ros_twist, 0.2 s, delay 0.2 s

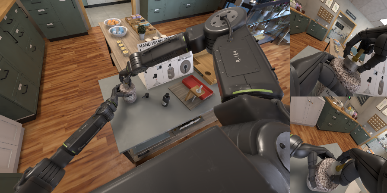R 559 -118 1009, -2 -2 -100, 90 44 -2, 35, tips 13 16 104, 20 63 106, 4 63 105, -8 34 48, -18 34 43. L 561 -108 957, 20 -94 -26, -98 -21 0, 81, tips 13 13 101, 18 -88 104, 3 -88 105, -10 -86 103, -23 -83 88. Base. Head -25 54. Camera 121 -32 1480, 53 -25 -81, -42 -91 0

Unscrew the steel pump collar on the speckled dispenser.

right_twist: {linear: {x: 0.000, y: -0.005, z: 0.003}, angular: {x: 0.02, y: -0.01, z: 1.47}}
right_gripper: {position: 0.020}
right_thumb: {thumb_x: 0.001, thumb_y: -0.008, thumb_z: 0.000}
right_index: {index_x: 0.000, index_y: 0.000, index_z: 0.000}
right_middle: {middle_x: 0.000, middle_y: 0.000, middle_z: 0.000}
right_ring: {ring_x: 0.000, ring_y: 0.000, ring_z: 0.000}
right_little: {little_x: 0.000, little_y: 0.000, little_z: 0.000}
left_twist: {linear: {x: -0.001, y: 0.002, z: 0.001}, angular: {x: 0.00, y: 0.00, z: 0.00}}
left_gripper: {position: 0.074}
left_thumb: {thumb_x: 0.000, thumb_y: 0.000, thumb_z: 0.000}
left_index: {index_x: 0.000, index_y: 0.000, index_z: 0.000}
left_middle: {middle_x: 0.000, middle_y: 0.000, middle_z: 0.000}
left_ring: {ring_x: 0.000, ring_y: 0.000, ring_z: 0.000}
left_little: {little_x: 0.000, little_y: 0.000, little_z: 0.000}
cmd_vel: {linear: {x: 0.000, y: 0.000}, angular: {z: 0.00}}
head: {pan: 0.00, tilt: 0.00}
